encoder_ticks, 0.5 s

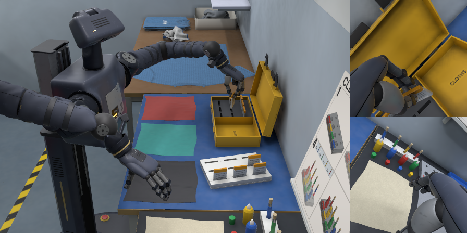R joints 30 134 -32 134 106 -35 25, 367 -395 211, 0 0 -100, 100 0 0, 96, tips 15 -12 123, 21 106 124, 4 106 125, -13 107 122, -28 104 102. L joints 56 78 -44 114 70 -73 33, 513 378 154, 0 0 -100, -100 2 -1, 3, tips 15 -35 124, 24 -52 125, 6 -53 125, -10 -42 56, -22 -42 51. Torso joints 583. Base. Camera 681 -1268 946, -22 85 -48, 97 25 -1
2392,3570,1688,3576,3257,1652,2336,96,15,-12,123,21,106,124,4,106,125,-13,107,122,-28,104,102,2689,2935,1551,3348,2840,1219,2421,3,15,-35,124,24,-52,125,6,-53,125,-10,-42,56,-22,-42,51,583,0,0,2048

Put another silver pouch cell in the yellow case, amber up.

2392,3570,1688,3576,3257,1651,2336,96,15,-12,123,21,106,124,4,106,125,-13,107,122,-28,104,102,2622,3050,1539,3309,2821,1297,2503,0,16,-46,120,22,-45,123,5,-49,122,-10,-42,56,-21,-41,52,583,0,0,2048
